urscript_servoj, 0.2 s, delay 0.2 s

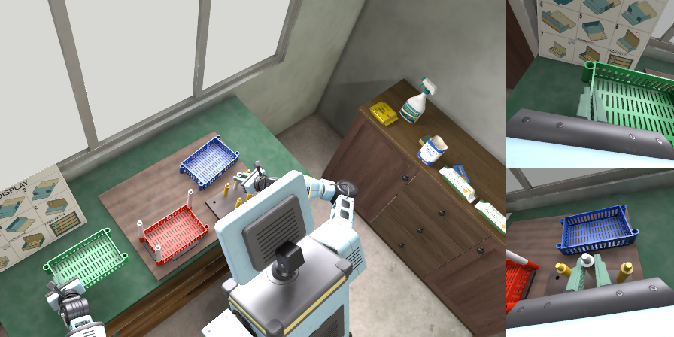R joints 74 59 -55 124 -149 63 53, 571 -253 940, 79 16 -59, 19 -98 0, 18. L joints 101 83 -83 94 68 -27 -156, 609 544 960, 83 -1 -56, -1 -100 1, 2. Torso joints 408. Base. Camera -17 516 2545, 31 -44 -84, -64 -75 16
servoj([1.2972, 1.0308, -0.9525, 2.1648, -2.5952, 1.0944, 0.9242]) # right
rq_move(214) # right
servoj([1.7637, 1.4438, -1.4558, 1.6444, 1.1850, -0.4781, -2.7225]) # left
rq_move(250) # left
set_torso([0.408])
set_base([0.000, 0.000, 0.0000])

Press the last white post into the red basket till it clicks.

servoj([1.3912, 1.0259, -0.9018, 2.1955, -2.4747, 1.1965, 0.8856]) # right
rq_move(255) # right
servoj([1.7636, 1.4442, -1.4557, 1.6441, 1.1890, -0.4768, -2.7240]) # left
rq_move(255) # left
set_base([0.000, 0.000, 0.0001])
